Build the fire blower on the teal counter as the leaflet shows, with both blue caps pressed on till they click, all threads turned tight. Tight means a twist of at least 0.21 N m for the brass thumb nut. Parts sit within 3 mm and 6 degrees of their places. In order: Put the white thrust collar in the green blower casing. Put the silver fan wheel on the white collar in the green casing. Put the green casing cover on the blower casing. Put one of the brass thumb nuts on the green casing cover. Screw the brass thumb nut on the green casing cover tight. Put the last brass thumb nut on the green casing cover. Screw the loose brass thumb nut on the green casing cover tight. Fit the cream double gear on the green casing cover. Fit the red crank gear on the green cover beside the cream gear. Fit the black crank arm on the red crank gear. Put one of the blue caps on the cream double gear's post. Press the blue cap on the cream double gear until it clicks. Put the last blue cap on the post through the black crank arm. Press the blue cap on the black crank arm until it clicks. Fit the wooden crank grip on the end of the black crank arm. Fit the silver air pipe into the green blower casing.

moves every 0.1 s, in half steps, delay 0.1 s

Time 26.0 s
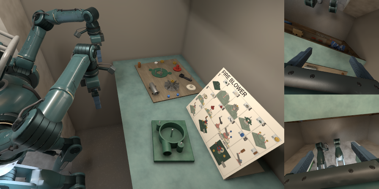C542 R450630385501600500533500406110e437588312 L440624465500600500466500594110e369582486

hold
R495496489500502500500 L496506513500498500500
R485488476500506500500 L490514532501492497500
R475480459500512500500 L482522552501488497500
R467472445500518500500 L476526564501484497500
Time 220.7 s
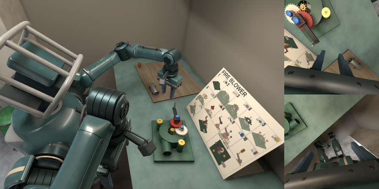C542 R482613304500600500473500404110e456590241 L532648414503600504425499566038e476611455

L466518627505464497500e434520572
L466518627505464497500e434518563
L465518626504464500500
L467518625504464500500
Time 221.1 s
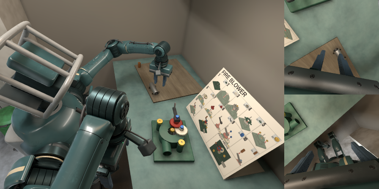C542 R482613304500600500473500404110e456590241 L524652441503600508410499543038e462615471

L467518625504464498500
L466518627504462500500
L465518626506462499500
L465518626506464499500e449514524
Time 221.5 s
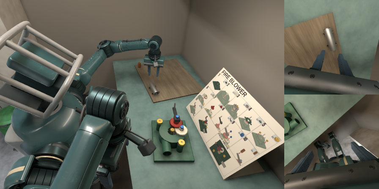C542 R482613304500600500473500404110e456590241 L517656468501599511402499517038e448620480

L465518626504464500500e455510518
L467518625504464500500
L467518625506464499500
L465518626506464499500
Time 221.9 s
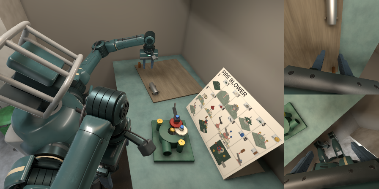C542 R482613304500600500473500404110e456590241 L509660494497599514400499490038e439624485

L466516627504464500500
L466518627505464502500
L468518617505466502500
L472518604504470500500e523496493
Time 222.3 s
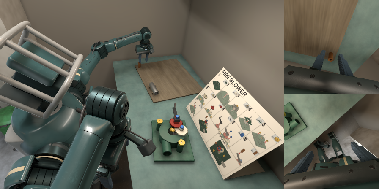C542 R482613304500600500473500404110e456590241 L502664518493598516405499467038e437626486

L481524577504478500500e523494493
L492532542504488500500
L501530515502496499500
L502516504
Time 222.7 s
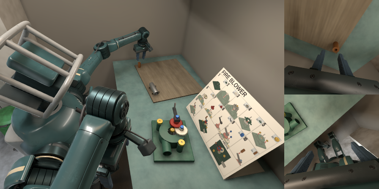C542 R482613304500600500473500404110e456590241 L497670535490598517412499452038e441626484

hold
hold
hold
hold
L490510494
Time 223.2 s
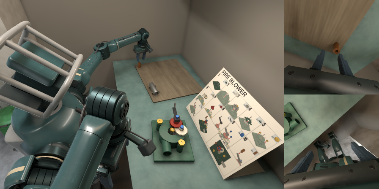C542 R482613304500600500473500404110e456590241 L497671535490598517412500452038e441626484

L482520487502498499500
L484530490
L493534495
L499534498
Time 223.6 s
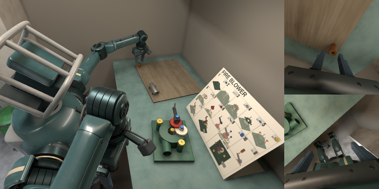C542 R482613304500600500473500404110e456590241 L495675533490598518413501451038e435628486

L500528500
L500516500
hold
hold
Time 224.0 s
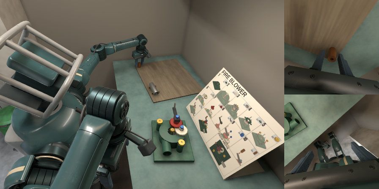C542 R482613304500600500473500404110e456590241 L495680533490598518413500451038e435630486

L500500500
L500500500500500500462
hold
hold
hold
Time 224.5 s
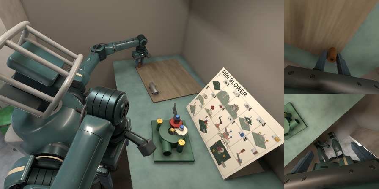C542 R482613304500600500473500404110e456590241 L495680533490598518413500451025e435630487

hold
hold
L500498500
L499484498
L503472492
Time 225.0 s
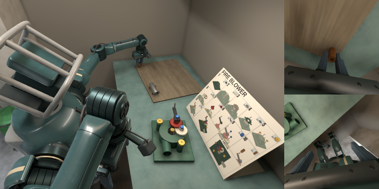C542 R482613304500600500473500404110e456590241 L494680533490598518413500451021e435630486

L509470473500504500500
L518476448500506500500
L525476422501508502500
L531472403500512500500
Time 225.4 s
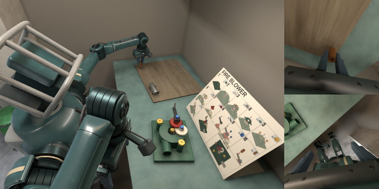C542 R482613304500600500473500404110e456590241 L497674525491598518412501453021e434629487

L537468391498512501500e507488496
L537466389498512501500e517482494
L538466386498512501500e527480491
L536466387498512501500
